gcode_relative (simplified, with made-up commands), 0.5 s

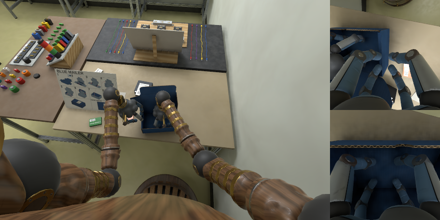R 581 102 20, 0 0 -100, 52 85 0, 73, tips 0 -47 178, 47 -1 178, 0 46 178, -47 -1 178. L 540 266 100, 8 -34 -94, -84 49 -25, 33, tips 0 26 179, 27 0 179, 0 -26 179, -27 0 179. Base. Camera 97 12 1020, 49 8 -87, 16 -99 0

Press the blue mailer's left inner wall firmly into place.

T1 G91 G1 X1.0 Y-0.4 Z0.2 A-0.1 B0.1 C0.1 S76.8
T1 M100 (thumb) 0.0 -1.6 0.8
T1 M100 (index) -0.5 1.4 1.6
T1 M100 (middle) -0.2 1.2 1.2
T1 M100 (ring) -0.9 0.8 1.3
T2 G91 G1 X0.9 Y-1.5 Z-6.5 A0.3 B0.6 C0.0 S33.4
